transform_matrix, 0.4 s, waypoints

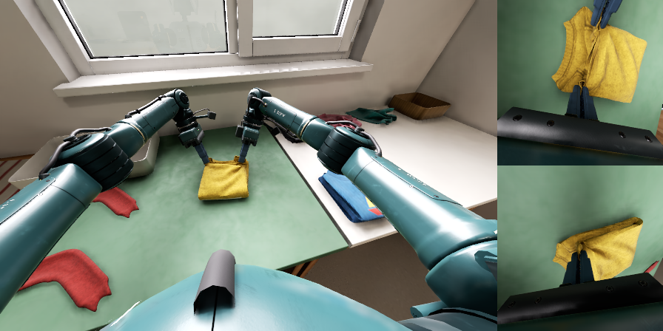R 571 -51 42, -27 33 -91, -95 6 30, 3. L 583 79 43, -31 -29 -90, -95 5 31, 3. Base. Head -8 43. Camera 111 -12 436, 73 -10 -68, -14 -99 0
right matrix: -0.150 -0.951 -0.269 0.571 -0.944 0.057 0.326 -0.051 -0.295 0.303 -0.906 0.042; gripper: 0.003
left matrix: 0.047 -0.949 -0.312 0.583 -0.955 0.049 -0.294 0.079 0.294 0.312 -0.903 0.043; gripper: 0.003
base: 0.000 0.000 0.000
head: -0.140 0.749

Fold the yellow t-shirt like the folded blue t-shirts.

right matrix: -0.148 -0.954 -0.261 0.572 -0.944 0.058 0.325 -0.051 -0.295 0.295 -0.909 0.042; gripper: 0.018
left matrix: 0.044 -0.952 -0.303 0.583 -0.954 0.050 -0.295 0.079 0.295 0.303 -0.906 0.043; gripper: 0.008
